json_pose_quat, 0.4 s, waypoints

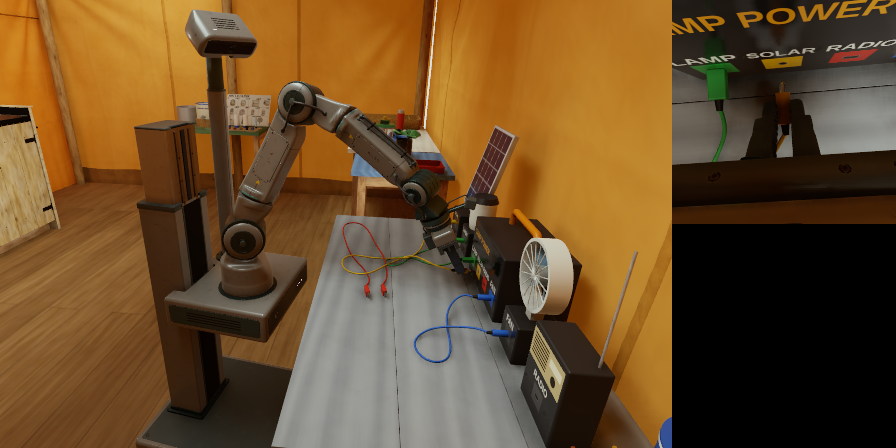R 629 -1 49, 49 7 -87, 15 -99 0, 11. Base. Camera 549 -934 511, -22 90 -37, 97 25 2
{"arm": {"position": [0.629, -0.001, 0.049], "rotation": [0.018, -0.964, -0.071, -0.256], "gripper": 0.011}, "base": [0.000, 0.000, 0.000]}

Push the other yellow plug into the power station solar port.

{"arm": {"position": [0.639, -0.001, 0.051], "rotation": [0.018, -0.967, -0.072, -0.244], "gripper": 0.000}}
